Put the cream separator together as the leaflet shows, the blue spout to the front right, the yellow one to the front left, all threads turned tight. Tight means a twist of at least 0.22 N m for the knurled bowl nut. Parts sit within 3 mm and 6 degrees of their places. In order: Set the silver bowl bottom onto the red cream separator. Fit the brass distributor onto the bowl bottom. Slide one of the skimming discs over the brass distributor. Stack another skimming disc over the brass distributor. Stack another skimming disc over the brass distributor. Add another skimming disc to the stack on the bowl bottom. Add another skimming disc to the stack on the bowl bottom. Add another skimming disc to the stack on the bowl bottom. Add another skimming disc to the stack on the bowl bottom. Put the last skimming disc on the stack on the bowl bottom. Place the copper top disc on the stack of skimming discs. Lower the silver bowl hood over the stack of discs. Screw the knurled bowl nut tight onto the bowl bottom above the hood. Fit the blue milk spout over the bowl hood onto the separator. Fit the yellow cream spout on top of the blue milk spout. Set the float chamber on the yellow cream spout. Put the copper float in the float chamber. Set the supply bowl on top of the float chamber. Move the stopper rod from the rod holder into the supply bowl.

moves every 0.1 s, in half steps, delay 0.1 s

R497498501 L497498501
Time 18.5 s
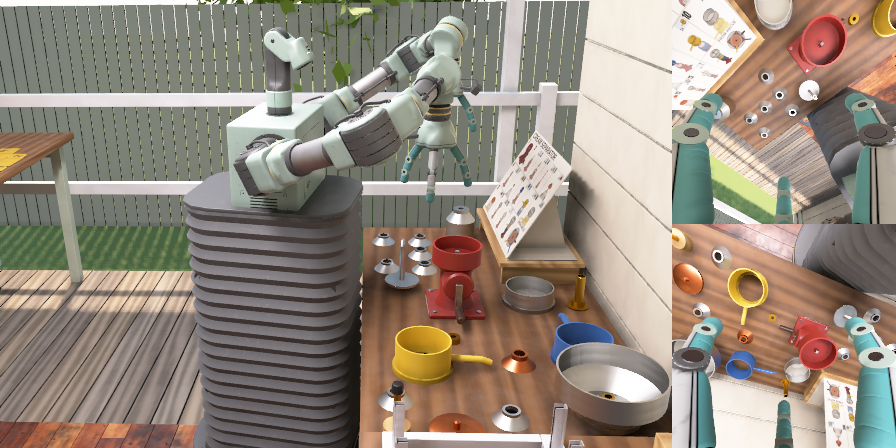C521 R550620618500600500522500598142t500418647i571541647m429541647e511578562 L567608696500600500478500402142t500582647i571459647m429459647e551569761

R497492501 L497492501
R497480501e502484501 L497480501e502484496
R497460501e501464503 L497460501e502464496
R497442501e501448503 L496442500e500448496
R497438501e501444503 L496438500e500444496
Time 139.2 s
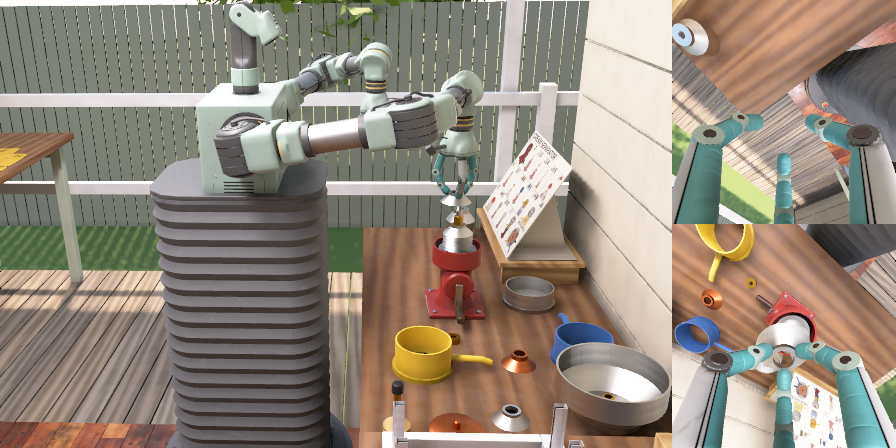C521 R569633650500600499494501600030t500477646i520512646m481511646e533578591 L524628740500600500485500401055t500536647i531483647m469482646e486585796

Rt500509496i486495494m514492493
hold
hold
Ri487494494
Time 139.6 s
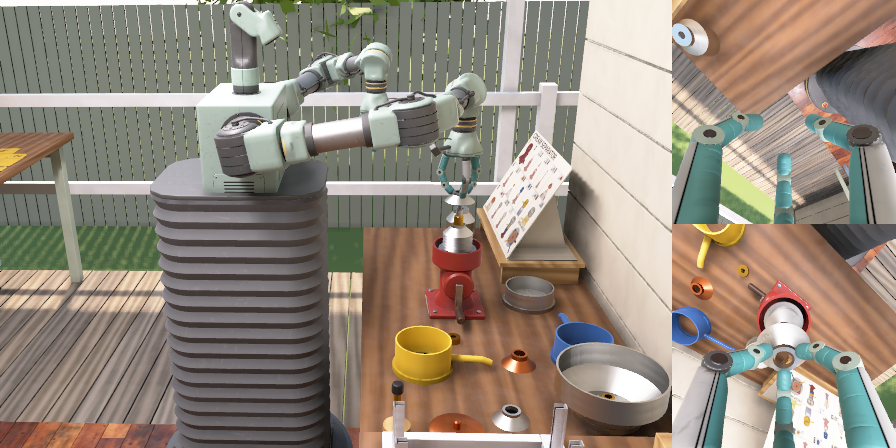C521 R571636654500600500493500600030t500477646i520512646m481511647e534579594 L524628739500600500485500401055t500536647i531483647m469482646e486585796

hold
hold
hold
hold
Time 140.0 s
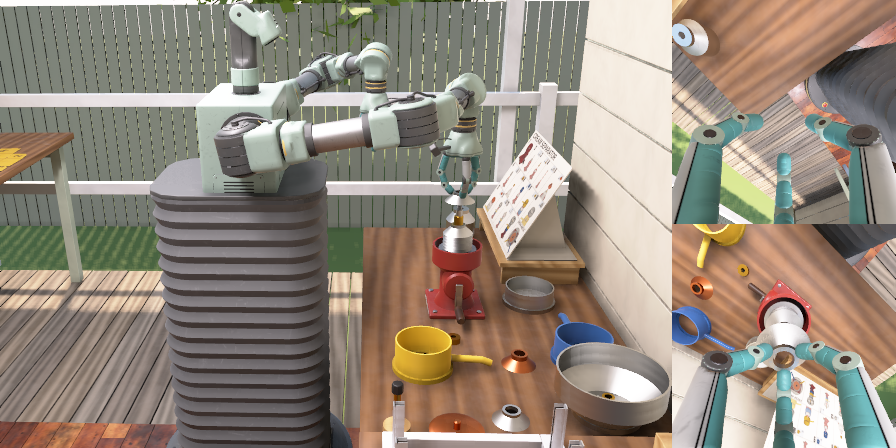C521 R571636654500600500493500600030t500477646i520512646m481511647e534579594 L524628740500600500485500401055t500536647i531483647m469482646e486585796

R495498496
hold
hold
hold
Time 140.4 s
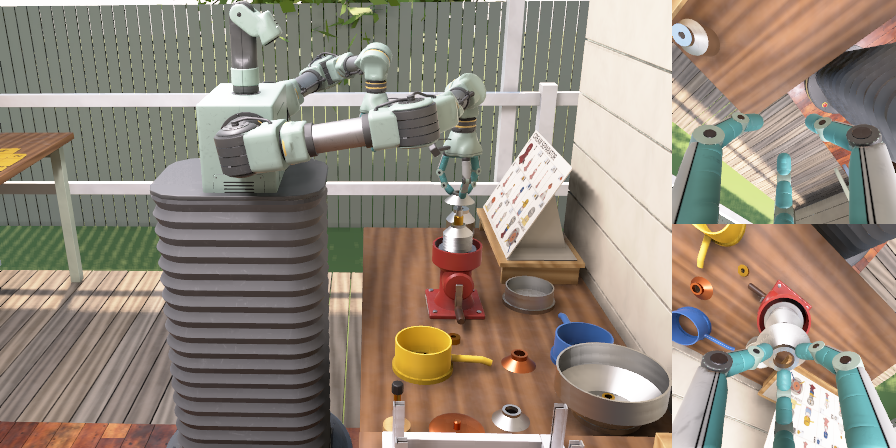C521 R571636654500600500493500600030t500477646i520512646m481511647e534579594 L524628739500600500485500401055t500536647i531483647m469482646e486585796

R497518497
R497538497
R497558497
R497562497
R497554497
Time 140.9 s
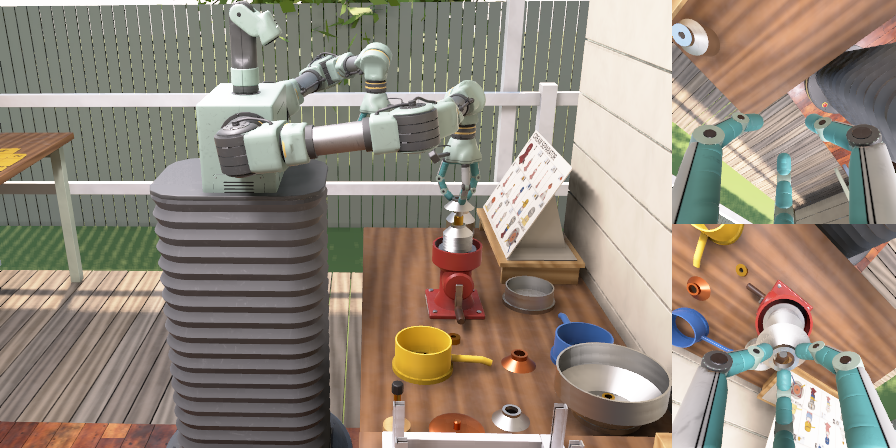C521 R571643654500600500493500600030t500477646i520512646m481511647e535585593 L524628739500600500485500401055t500536647i531483647m469482646e486585796

R497544497
R496542498
R496546498
R496536498
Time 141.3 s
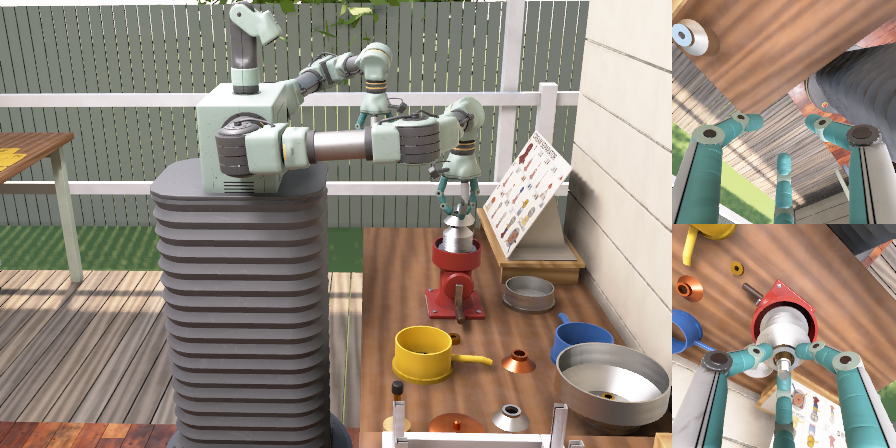C521 R571651654500600500493500600030t500477646i520512646m481511647e535590593 L524628739500600500485500401055t500536647i531483647m469482646e486585796

hold
hold
Ri485494493m515491492
Rt500511496i484493492m517490491
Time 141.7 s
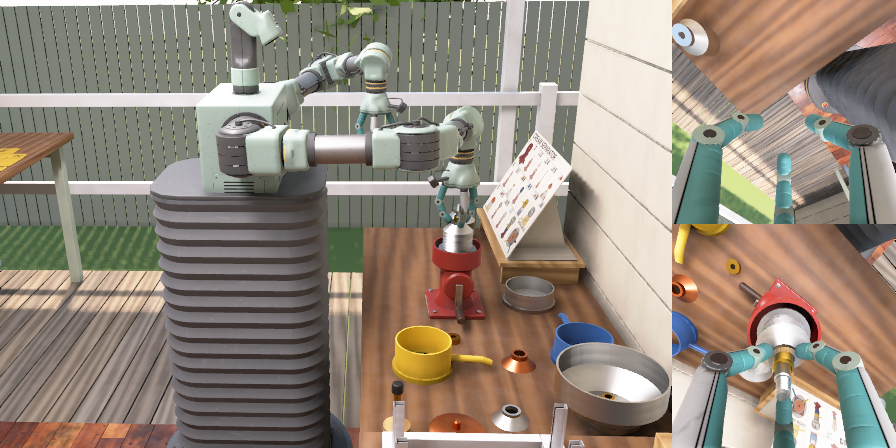C521 R571655654500600500493500600029t500477646i520512646m481511647e535592593 L524628740500600500485500401055t500536647i531483647m469482646e486585796

Rt500512495i482492491m519489490
Rt500506497i491496496m510494495
R497498497t500499500i500500501m501500500
R497496497t500498500i501501500m499501500
Rt500497500i502501500m498501500
R499484497t500497500i503502499m497502500
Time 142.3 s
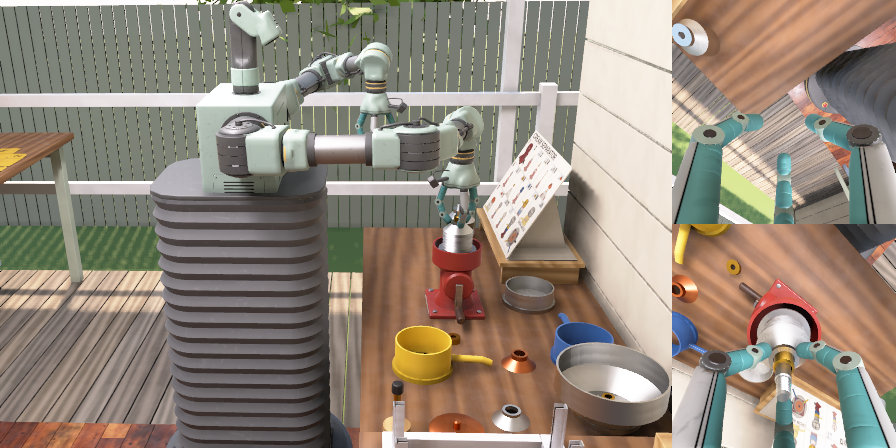C521 R571655654500600500493500600034t500475646i521513647m479512647e535592592 L524628739500600500485500401055t500536647i531483647m469482646e486585796

R498464499t500492500i507504500m491505500
R498436499t500491501i509505500m490506500
R496412498
R496396498
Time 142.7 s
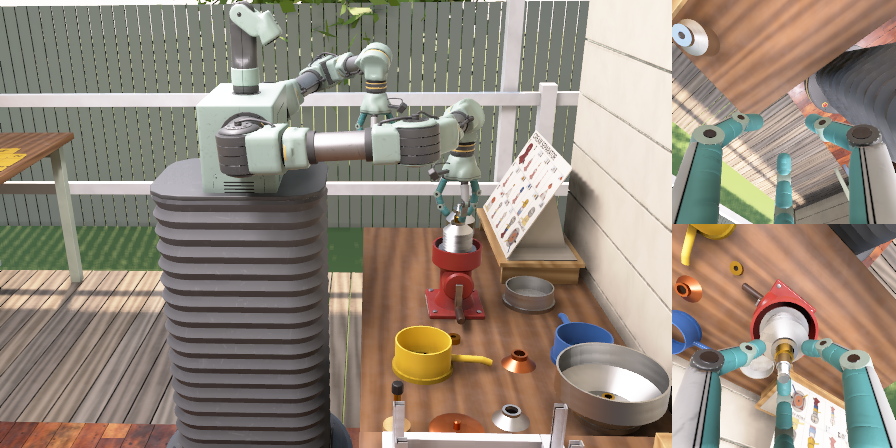C521 R571646654500600500493500600052t500466647i529517646m471517647e535586593 L524628739500600500485500401055t500536647i531483647m469482646e486585796

R496388498
R498396499t500499500
R499416497
R497444497
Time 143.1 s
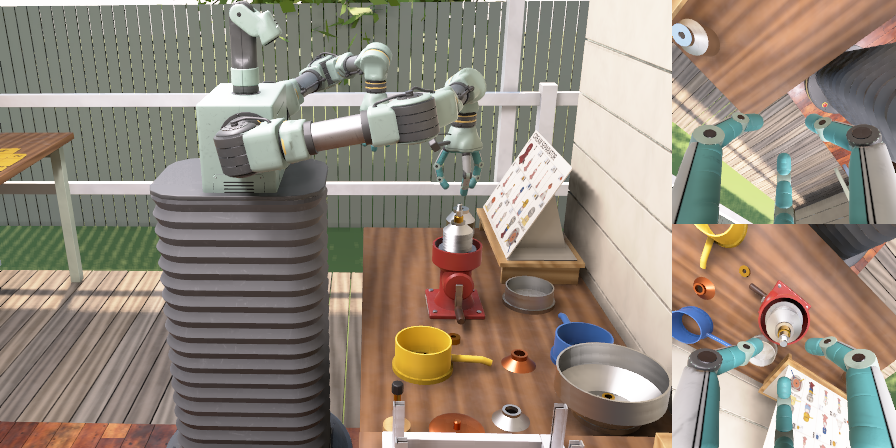C521 R571629654501600500493500600056t500464647i531518646m469518647e533575594 L524628740500600500485500401055t500536647i531483647m469482646e486585796

R497470497
hold
hold
hold
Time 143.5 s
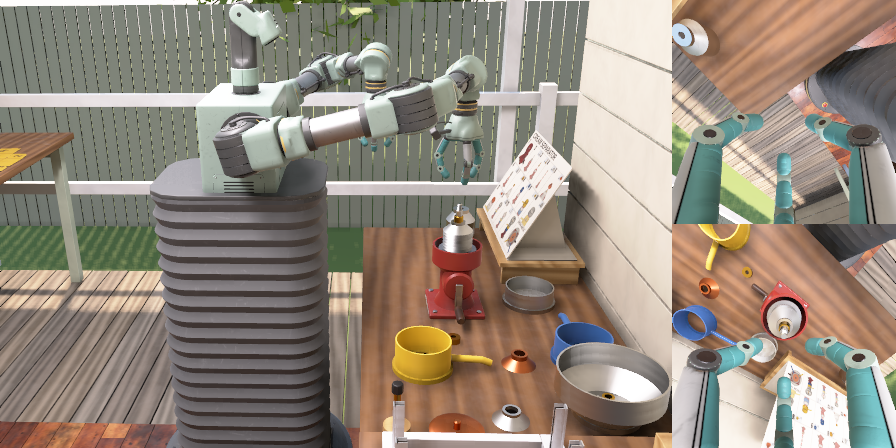C521 R571626654500600500493500600056t500464647i531518646m469518647e533572594 L524628739500600500485500401055t500536647i531483647m469482646e486585796

B501500500
R496498498 B507500500
B518500500
B531499500
R510504498501500503500 B539499500
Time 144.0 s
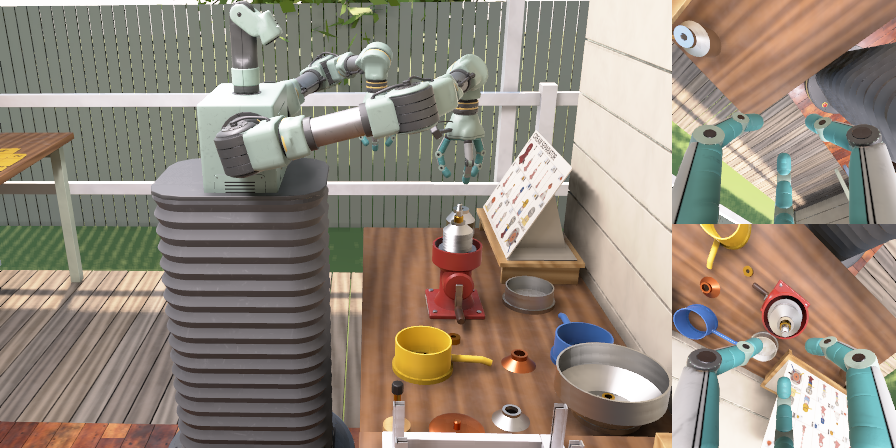C521 R574625654501600500493500600056t500464647i531518646m469518647e539573594 L527628739501600500485500401055t500536647i531483647m469482646e493585796

B541499500
B537499499
B529499499
B516500500
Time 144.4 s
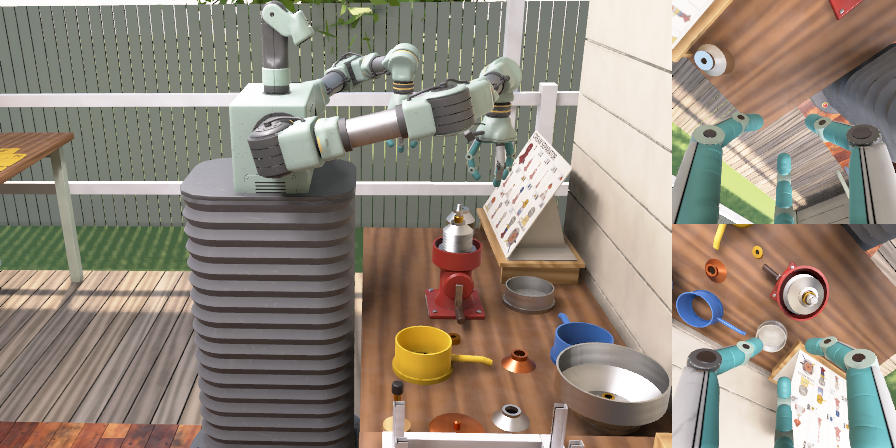C521 R594627652499600500493500600056t500464647i531518646m469518647e554572593 L547629738499600500485500401055t500536647i531483647m469482646e508585795

hold
hold
hold
hold
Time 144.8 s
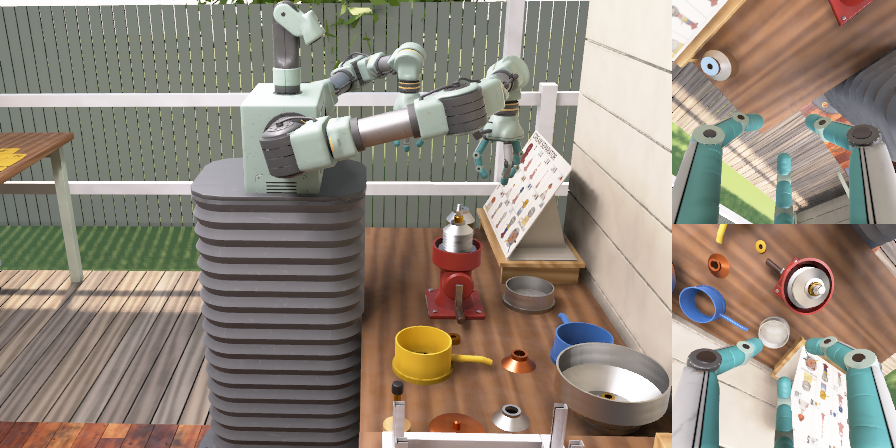C521 R593625653500600500493500600056t500464647i531518646m469518647e555572593 L546628738501600500485500401055t500536647i531483647m469482646e508585795

hold
hold
hold
hold
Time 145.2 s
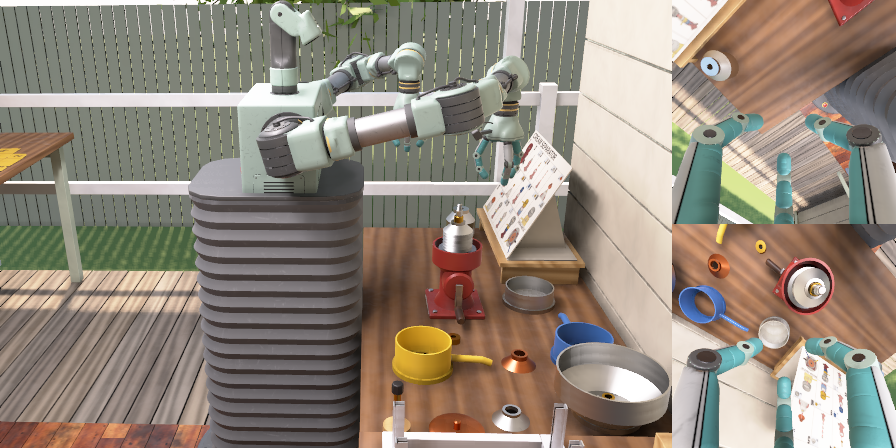C521 R595626652499600500493500600056t500464647i531518646m469518647e556573593 L548628738500600500485500401055t500536647i531483647m469482646e509585795

hold
hold
hold
hold
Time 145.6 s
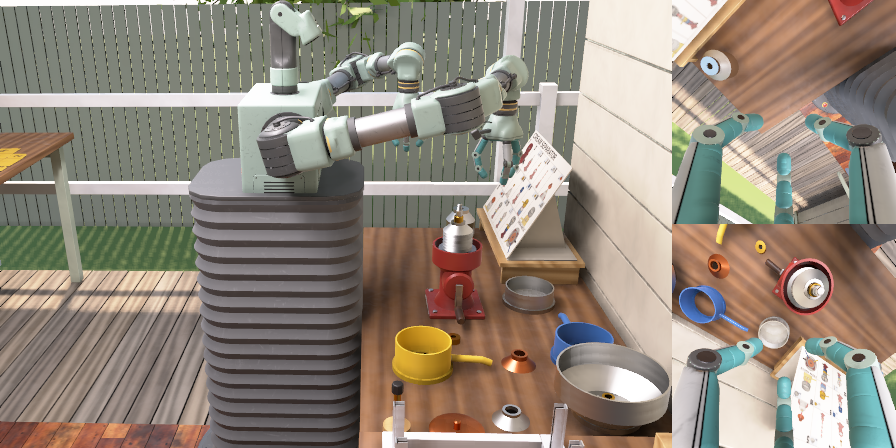C521 R594625652500600500493500600056t500464647i531518646m469518647e556572593 L547628738500600500485500401055t500536647i531483647m469482646e509585795

R497492481
R492484462
R488482427
R484488395
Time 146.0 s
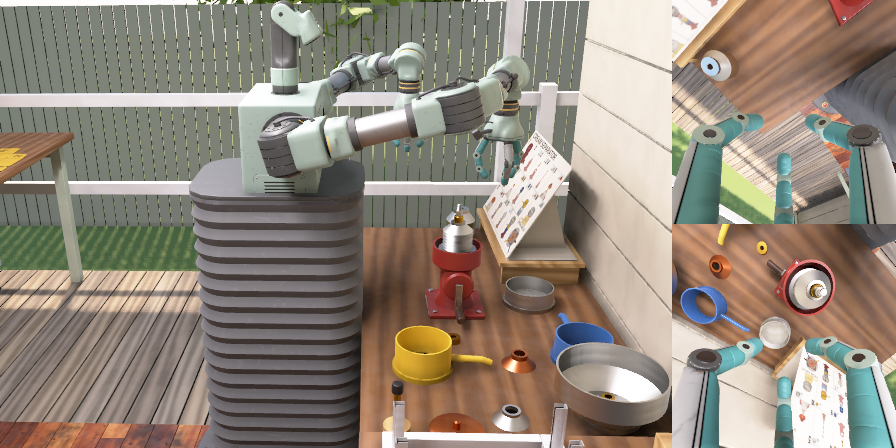C521 R594625649500600500493500600056t500464647i531518646m469518647e555571588 L547628738500600500485500401055t500536647i531483647m469482646e509585795

R482494373
R483500362
R482504360
R482508360
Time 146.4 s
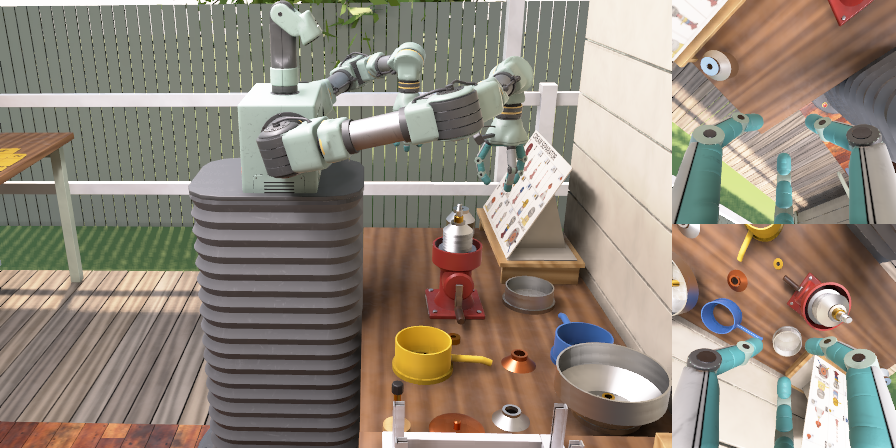C521 R591624628500600500493500600056t500464647i531518646m469518647e549571569 L547628738500600500485500401055t500536647i531483647m469482646e509585795

R481512361
R481516361
R483520362
R483524362
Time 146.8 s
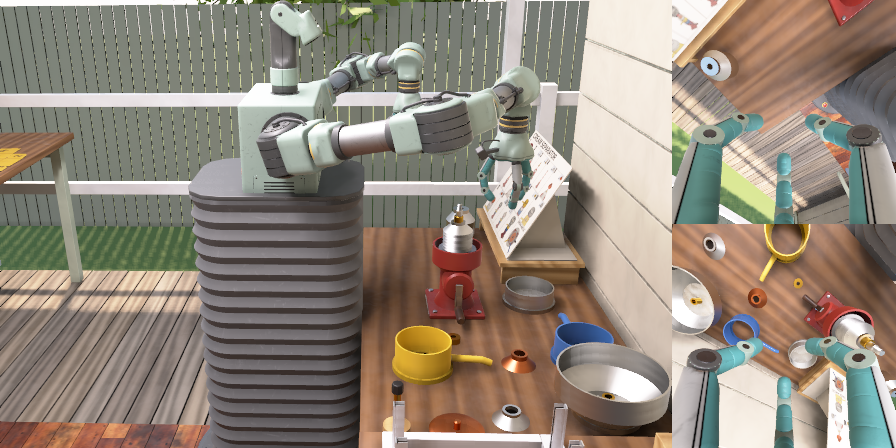C521 R589626605500600500493500600056t500464647i531518646m469518647e539574551 L547628738500600500485500401055t500536647i531483647m469482646e509585795

R482532364
R483538367
R482546368
R482552373
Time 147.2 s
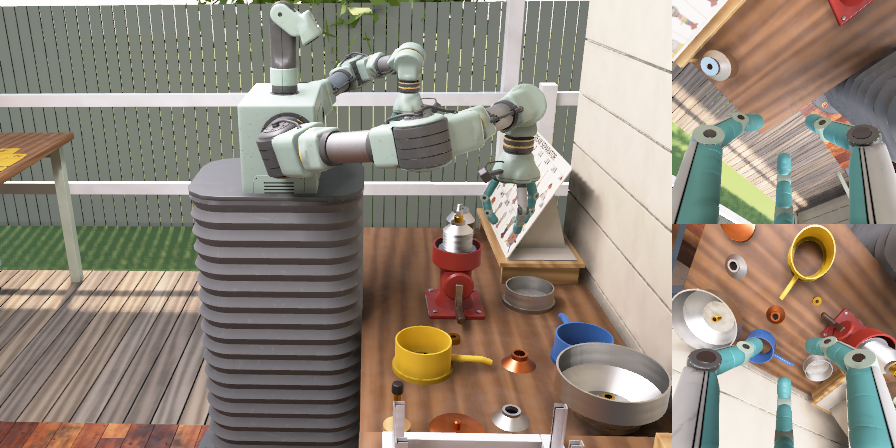C521 R586632582500600500493499600056t500464647i531518646m469518647e528578538 L547628738500600500485500401055t500536647i531483647m469482646e509585795

R483562377
R485570383
R485580387
R486588394
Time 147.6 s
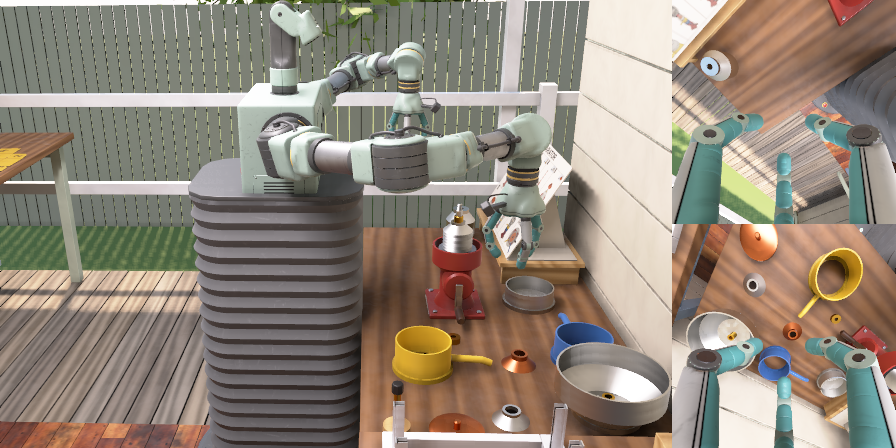C521 R584643561500600501493499600056t500464647i531518646m469518647e519585529 L547628738500600500485500401055t500536647i531483647m469482646e509585795

R486598405
R488606417
R489614428
R491620440
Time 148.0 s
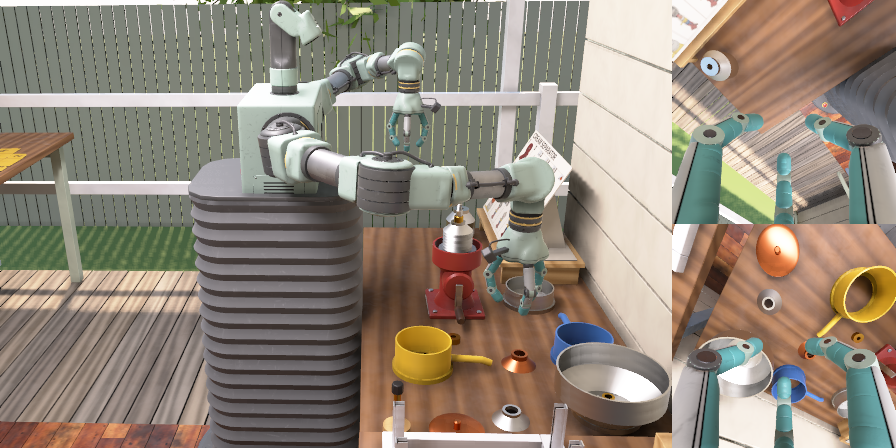C521 R582661545499600501493499600056t500464647i531518646m469518647e514594525 L547628738500600500485500401055t500536647i531483647m469482646e509585795

R493626451
R493630460
R495632472
R494628482
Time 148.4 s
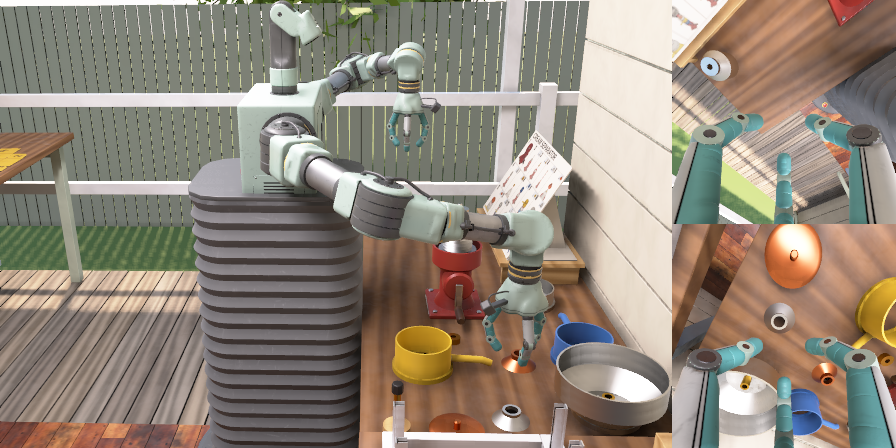C521 R581683536499600500493499600056t500464647i531518646m469518647e514604525 L547628738500600500485500401055t500536647i531483647m469482646e509585795

R497608492
R497582497
R498548499
hold
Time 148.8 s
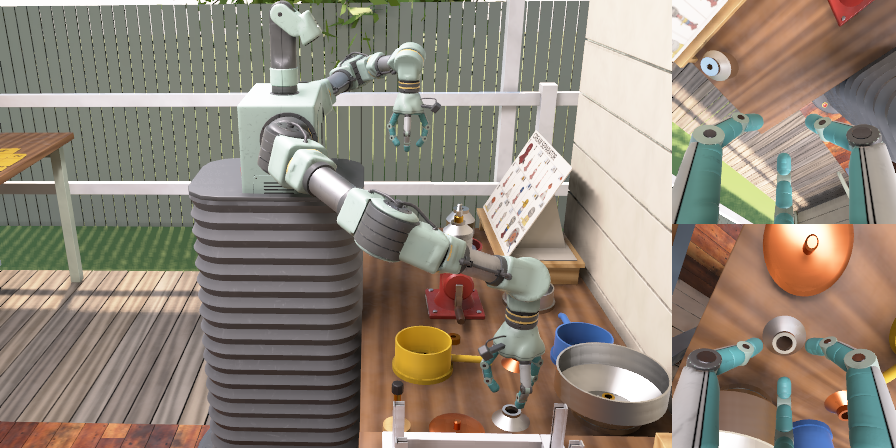C521 R581701535499600500493499600056t500464647i531518646m469518647e517613528 L547628738500600500485500401055t500536647i531483647m469482646e509585795

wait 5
R499496502
hold
hold
R498510504t500506500i496498500m505497500
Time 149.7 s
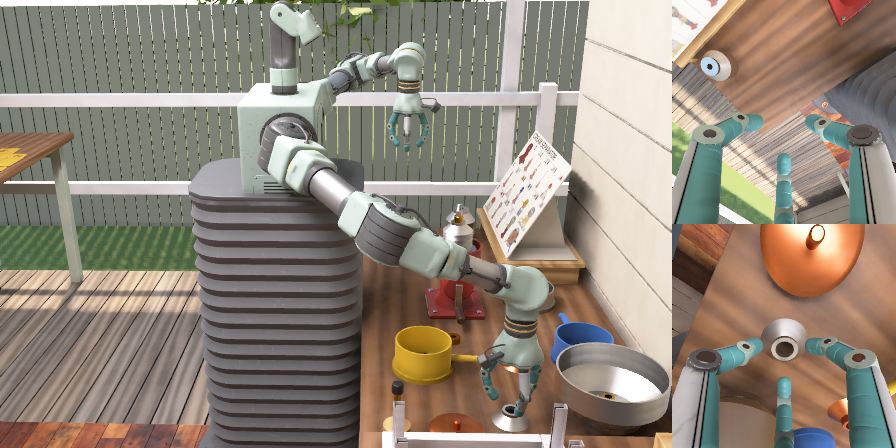C521 R581702535500600500493500600056t500464647i531518646m469518647e517613529 L547628738500600500485500401055t500536647i531483647m469482646e509585795

R498522504
R498532504i496498500
R498530504t500506500i496498500m505497500
R497520501t500506500i496497500m505497500
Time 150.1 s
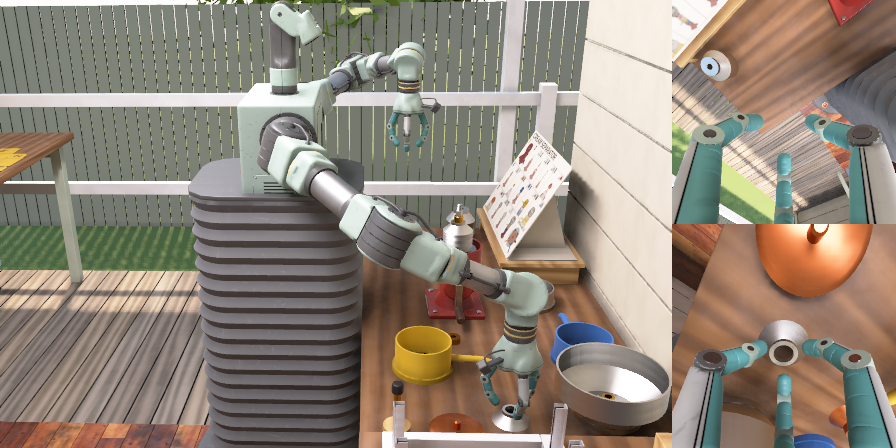C521 R581707535500600500493500600045t500471647i527516646m474515647e518616530 L547628738500600500485500401055t500536647i531483647m469482646e509585795

Rt500506500m505497500
R497500501t500506500i496497500m505497500
Rt500506500i496498500m505497500
Rt500506500i496498500m505497500
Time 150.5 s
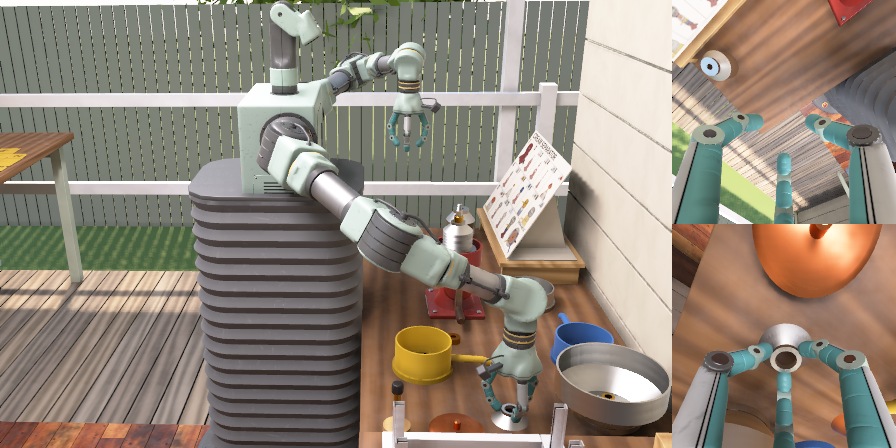C521 R581709535500600500493500600033t500478647i523513647m479512647e518616530 L547628738500600500485500401055t500536647i531483647m469482646e509585795

Rt500504498i496498498m505497497
Rt500505497i493495497m508495496
Ri493496497
Rm506497497
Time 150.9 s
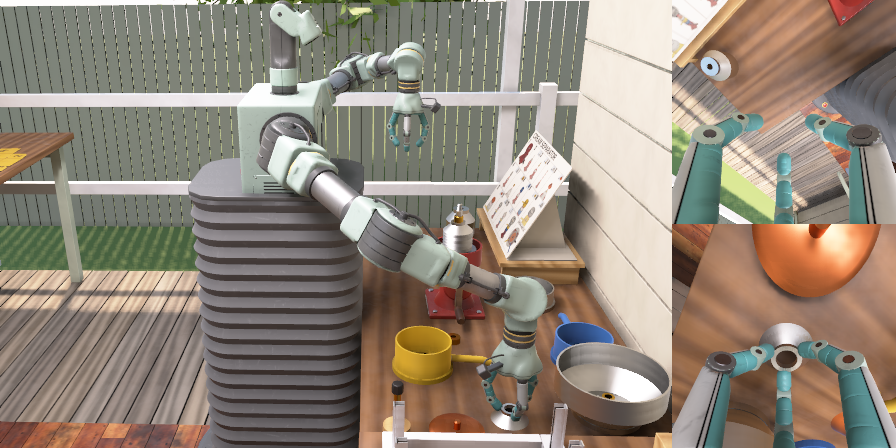C521 R581708535500600500493500600031t500479646i523513647m480511646e518616530 L547628738500600500485500401055t500536647i531483647m469482646e509585795

Rm506497497
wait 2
R498480499e503484499
R497456501
R498420504499498497500
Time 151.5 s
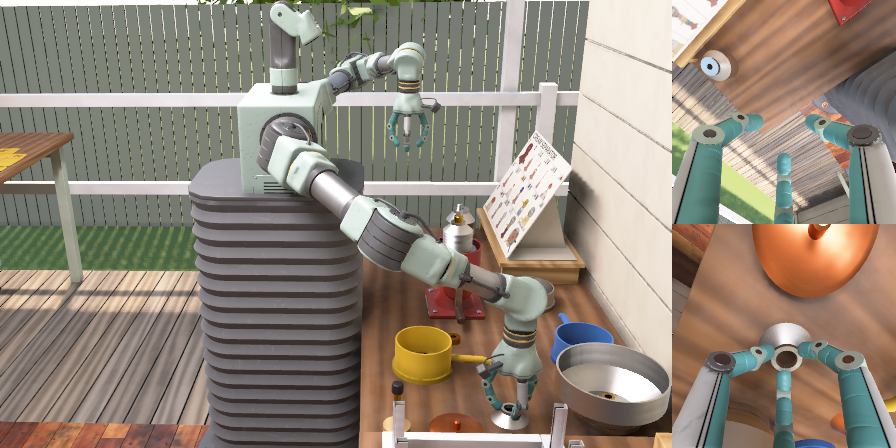C521 R581706535500600500493500600030t500479646i522513646m481511646e518614530 L547628738500600500485500401055t500536647i531483647m469482646e509585795

R496394509498496499500t500506498i492495497m508496497
R497374516500492500500t500507497i491494496m509495496
R495366526500490500500i490493495m510495496
R494364539500488500500t500508497i488493495m511494496
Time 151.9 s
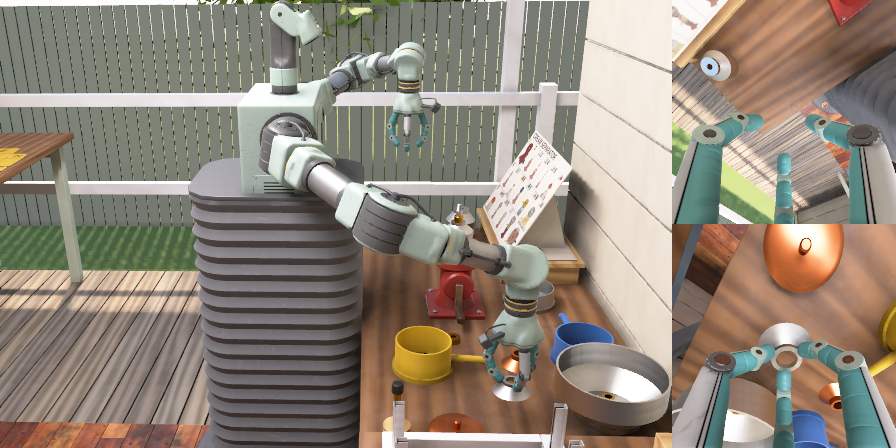C521 R581687538500600500489500599029t500480646i522513646m481511646e515604526 L547628738500600500485500401055t500536647i531483647m469482646e509585795

R494368550500488500500t500509496i487492494m512494495
R493374562500490500500t500510496m513493494
R493382573500490500500i485491493m514493493
R491390587500490500500t500511495i484490492m515492492
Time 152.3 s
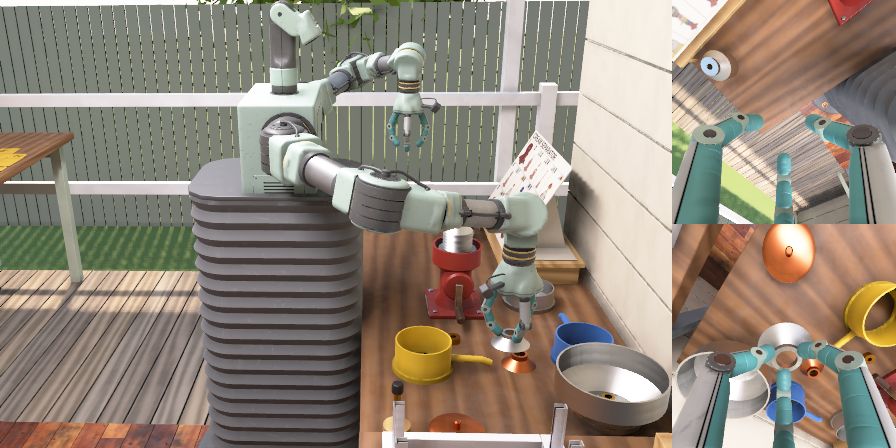C521 R580666547501600500483500599029t500480646i522513646m481510646e513595524 L547628738500600500485500401055t500536647i531483647m469482646e509585795

R489398597501488503500
R488408606501488503500t500513494i482489491m517491491
R487418612501488503500e544452534
R488428619500490500500e547458537
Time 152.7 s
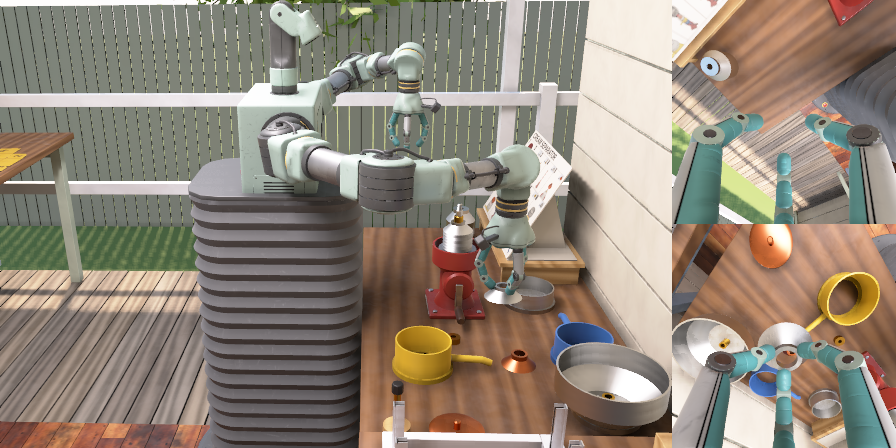C521 R578650564500600500476500597028t500480646i522513646m482510646e518587527 L547628738500600500485500401055t500536647i531483647m469482646e509585795

R488436625500490500500e553462544
R487444627500490500500
R487452632500488500500
R487458633502488501500
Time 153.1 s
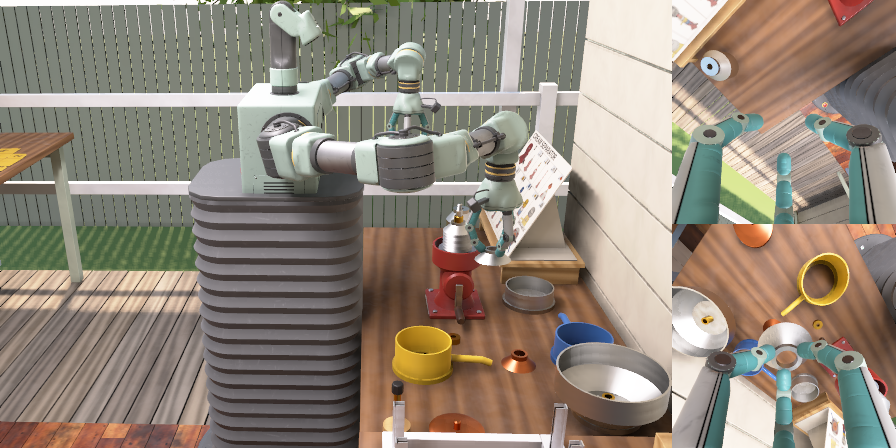C521 R577640586500600499471501596028t500480646i522513646m482510646e527581536 L547628738500600500485500401055t500536647i531483647m469482646e509586795

R487464633502488501500
R486470635502490501500
R486474635500490500500
R485480637500490500500
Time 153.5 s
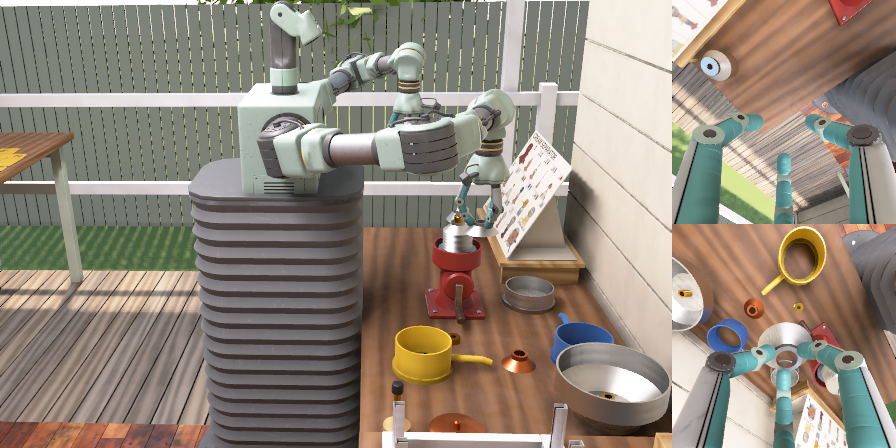C521 R575635609500600500464500593028t500480646i522513646m482510646e539578549 L547628738500600500485500401055t500536647i531483647m469482646e509586795

R487484638500488500500
R487488638502488501500
R487490638503488499500i482488490m514494492
R486494635503490499500
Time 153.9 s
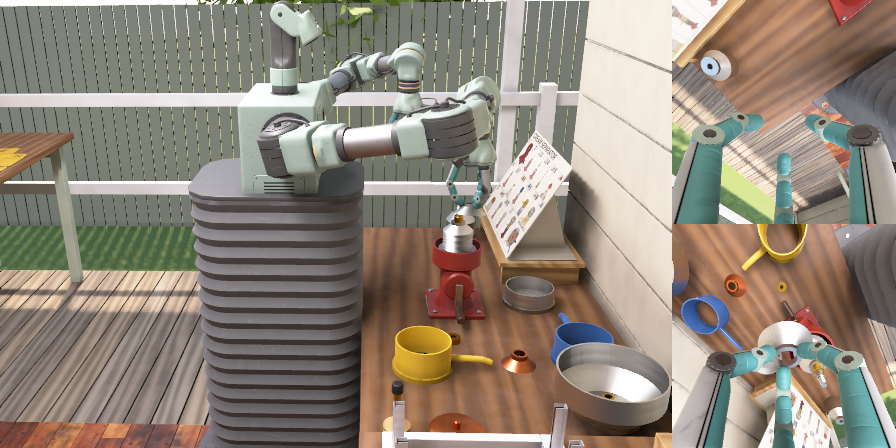C521 R573633633500600499458500591026t500481646i522513646m484508645e549576567 L547628738500600500485500401055t500536647i531483647m469482646e509586795

R486500629501490498500
R488510604500492500500
R490520574
R493518541
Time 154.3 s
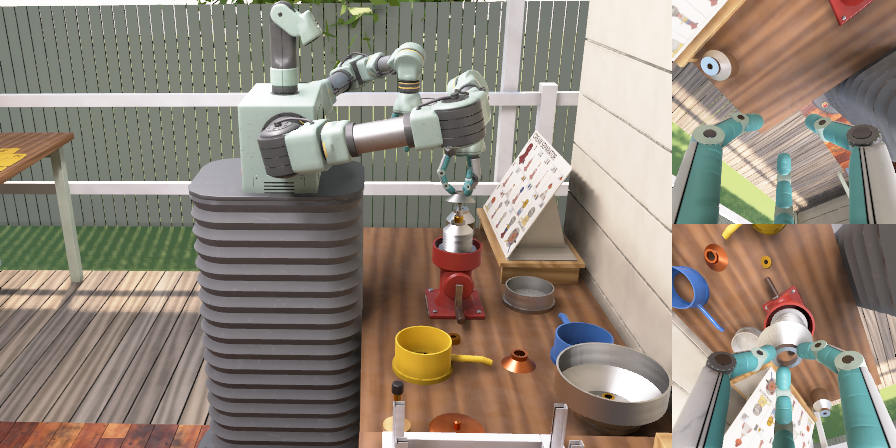C521 R571634652500600499454501589026t500481646i522513646m484508645e555577584 L547628738500600500485500401055t500536647i531483647m469482646e509585795

hold
R497500501503500499500
Ri482487490m514495493
hold
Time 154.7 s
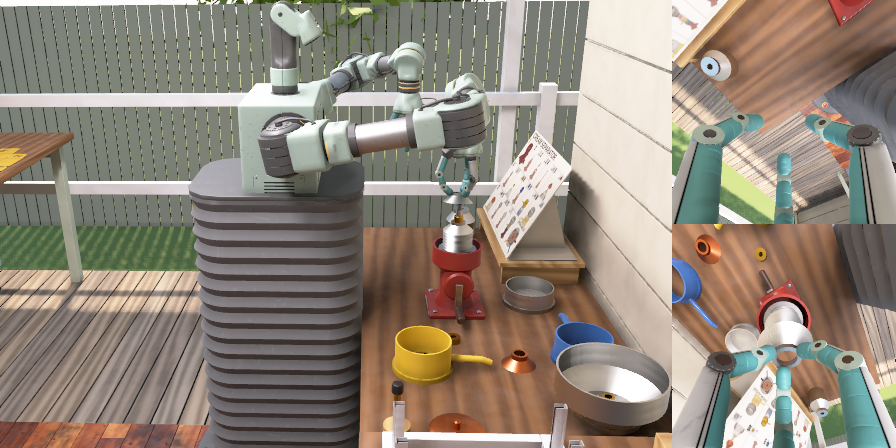C521 R571636654500600500454500589026t500481646i522513646m484508645e556578586 L547628738500600500485500401055t500536647i531483647m469482646e509585795

hold
hold
hold
R497498497
hold
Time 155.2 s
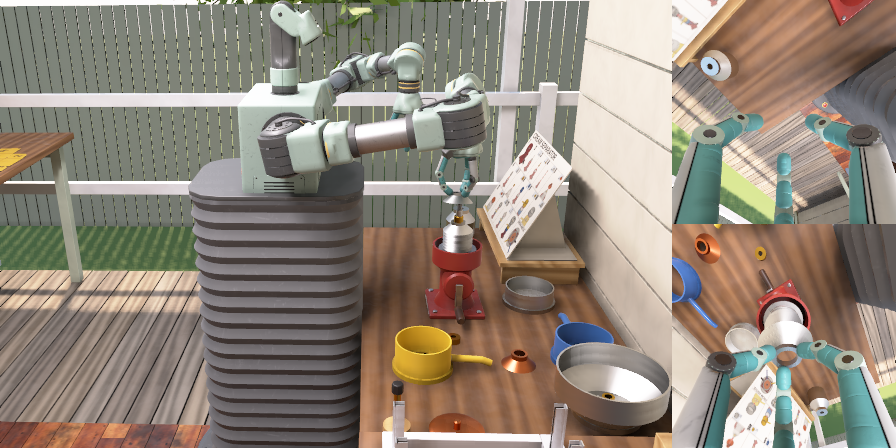C521 R571636654500600500453500589026t500481646i522512646m484509645e556578585 L547628738500600500485500401055t500536647i531483647m469482646e509585795

hold
R497498497
hold
R497498497i483486490
hold
R497500497t501511495i485488492m511497495
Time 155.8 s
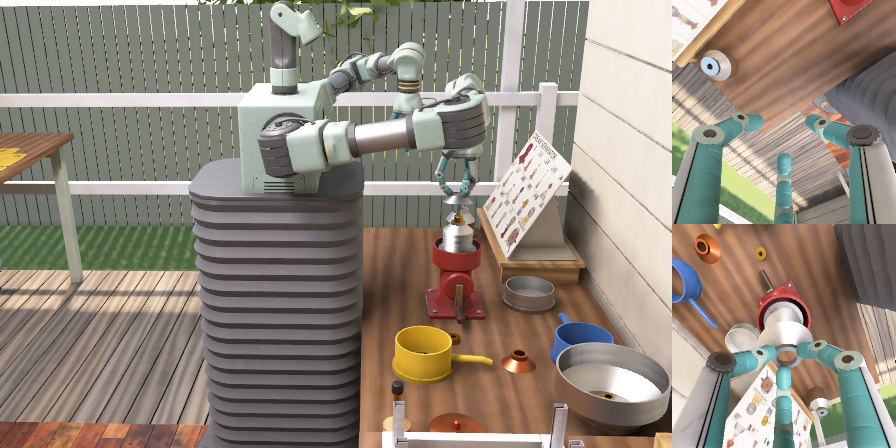C521 R571636654500600500454500589025t500481646i522512646m484509645e556578585 L547628738500600500485500401055t500536647i531483647m469482646e509585795

R501516498m510497496
R504534500t501511495
R504550500t501508496i486490493m507498497
R503556499t501508496
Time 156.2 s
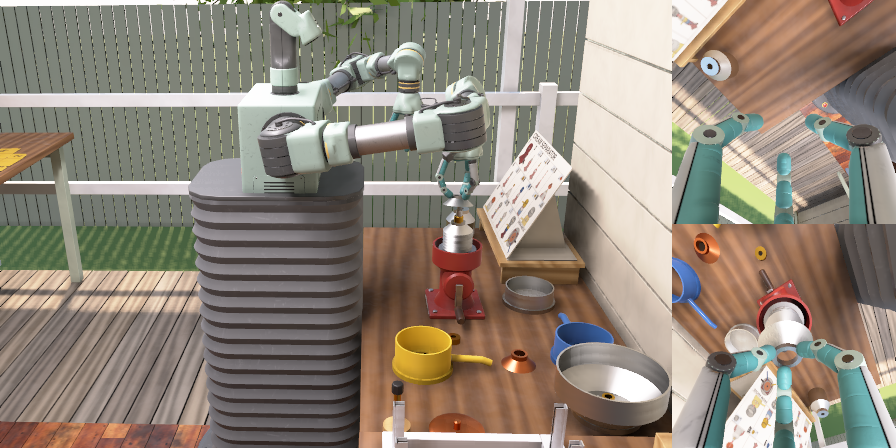C521 R572640654500600500454500589026t500481646i523511646m485509645e556581585 L547628738500600500485500401055t500536647i531483647m469482646e509585795

R501550498t501508496
R499542497t501509496m506498497
R497538497
R496536498
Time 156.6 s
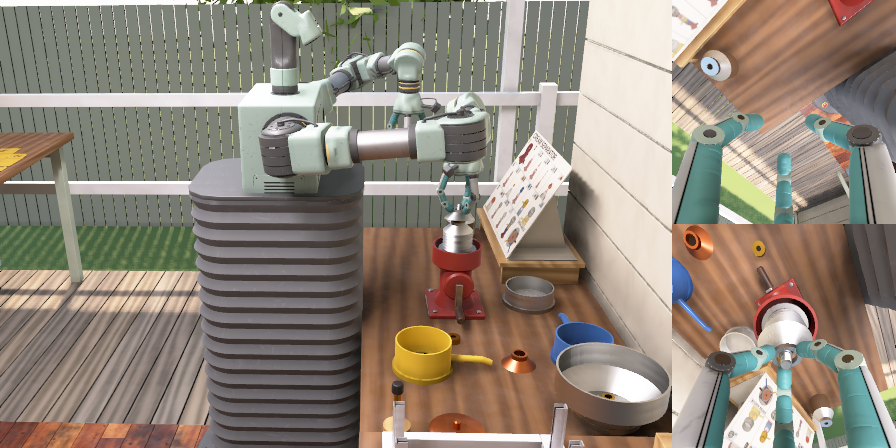C521 R572648654500600500453500589026t500480646i522511646m485509645e557587585 L547628738500600500485500401055t500536647i531483647m469482646e509585795

R496526498
hold
Rt501511495i484491492m507498498
Rt501513494i482490491m509497497
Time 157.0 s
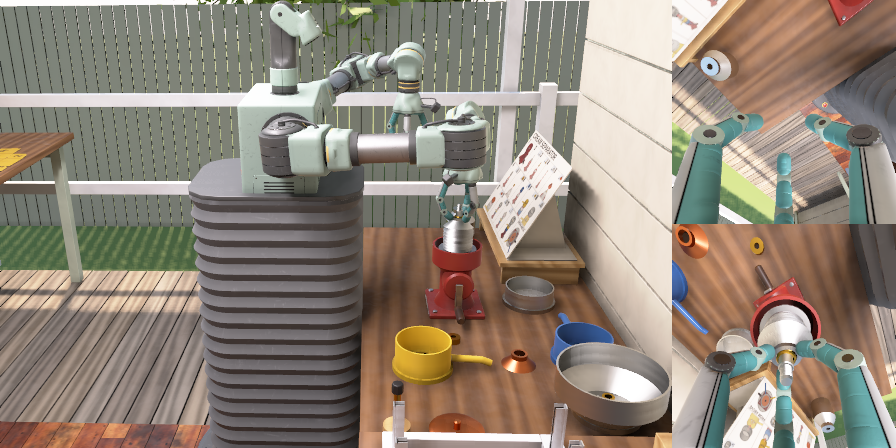C521 R572652654500600500454500589026t500479646i523510646m485508644e557589585 L547628738500600500485500401055t500536647i531483647m469482646e509585795

Rt501515493i480489490m510496496
Rt501515493
Rt501514494i482490491
Rt501507497i491495496m505498498
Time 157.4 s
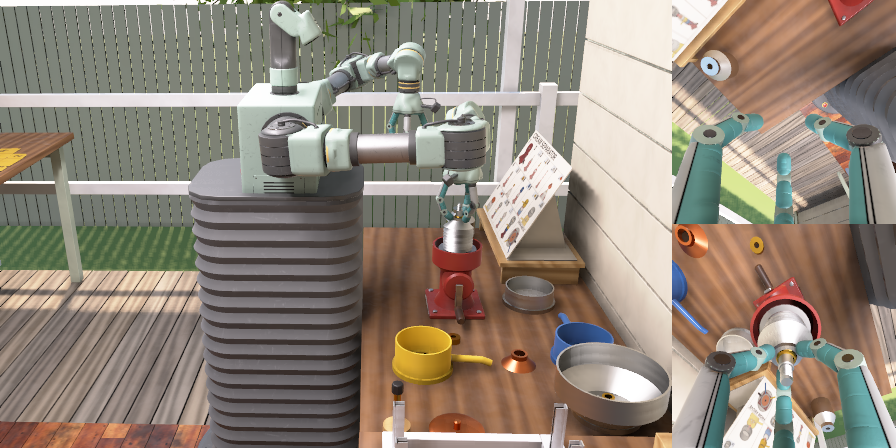C521 R572652654500600501454500589026t500480646i523510646m485508644e557589585 L547628738500600500485500401055t500536647i531483647m469482646e509586795

Rt500499500i500500501m500500501
R498502499t500498500i501501500m498501500
R496500498t500497500i502501500m497502501
R498484495t500497500i503502500m495503501
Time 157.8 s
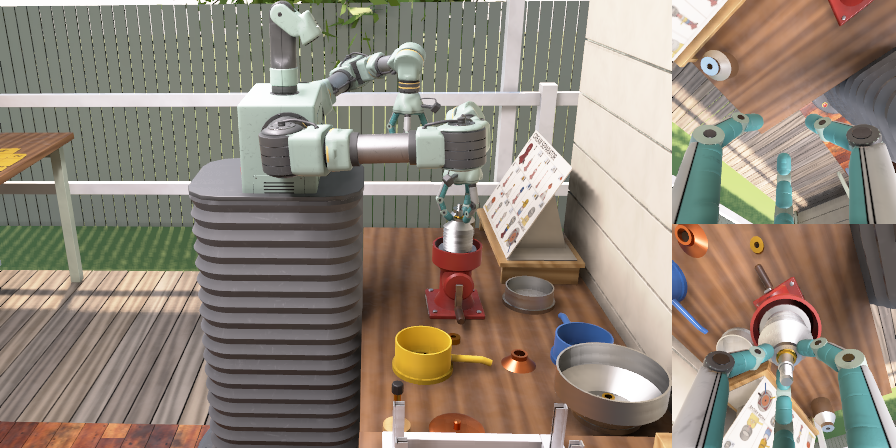C521 R572652654500600501454500589029t500477646i525511646m485508643e557589585 L547628738500600500485500401055t500536647i531483647m469482646e509586795

R500460489500502500500t500490500i507506500m488507502
R509434469500504500500t500489500i508507500m486508502
R516422442500508500500t500491500i504505500
R527428411500510500500t500495500
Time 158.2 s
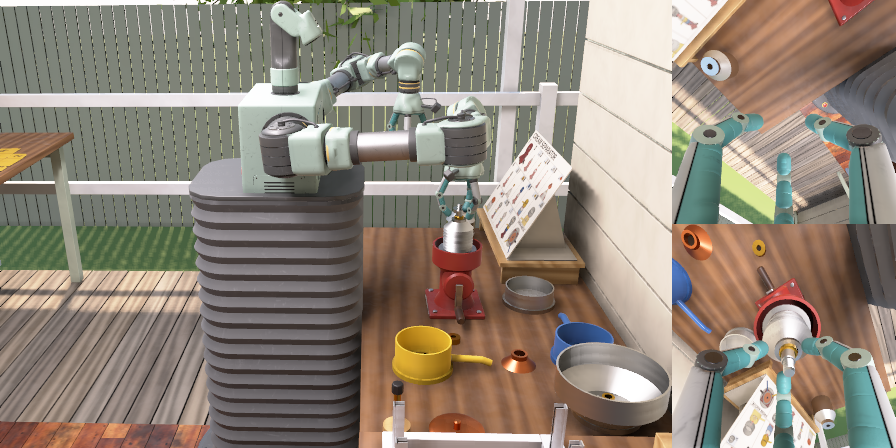C521 R573646652500600500455500589050t500467646i531517646m474515646e556584582 L547628738500600500485500401055t500536647i531483647m469482646e509585795

R535446389500510500500
R539468378500510500500
R542484372500510500500
R542498372500510500500
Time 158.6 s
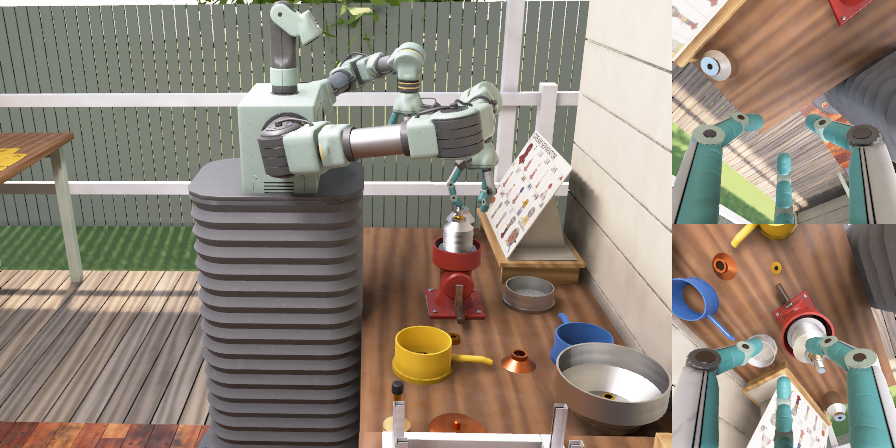C521 R579637634500600500460500592056t500464646i532518646m470517646e550579567 L547628738500600500485500401055t500536647i531483647m469482646e509585795

R542510372498510499500
R540526376498510499500
R538542379498510499500
R535560389500510500500
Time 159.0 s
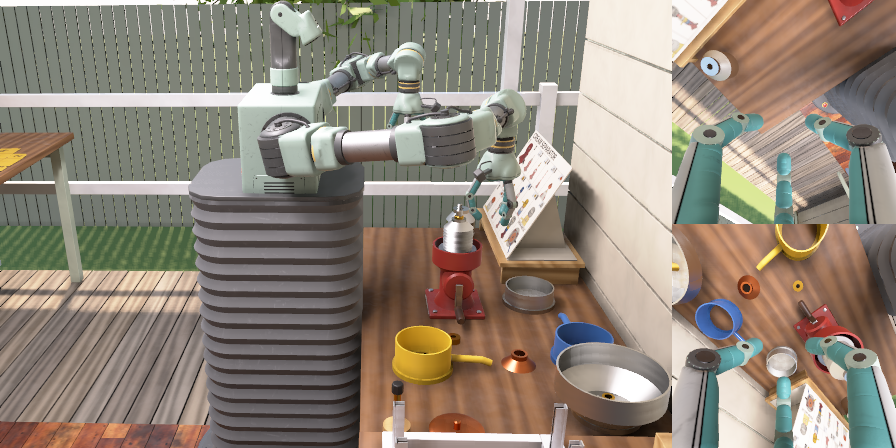C521 R587640612500600500466500594056t500464646i532518646m469517646e543581554 L547628738500600500485500401055t500536647i531483647m469482646e509586795

R533576397500510500500
R530592410500510500500
R524604423498510499500
R518612438498510499500
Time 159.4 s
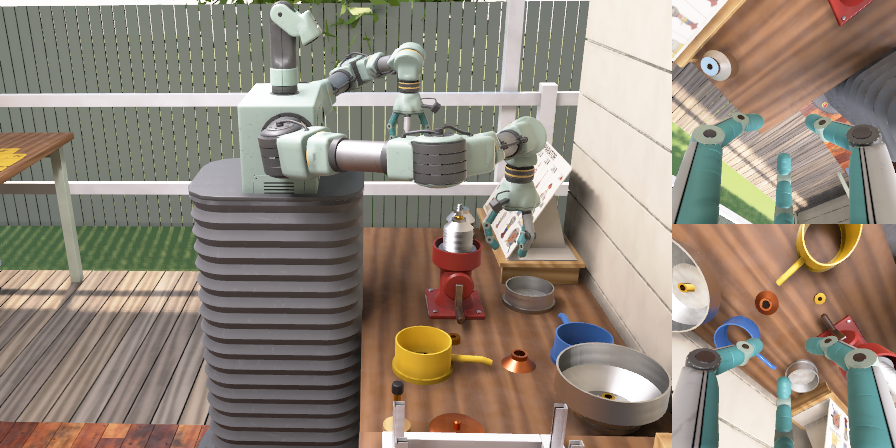C521 R593653595500600500471500596056t500464646i532518646m469517646e540590548 L547628738500600500485500401055t500536647i531483647m469482646e509586795

R515620450501510498500
R510624461501510498500
R508628471501510498500
R504628480498508499500
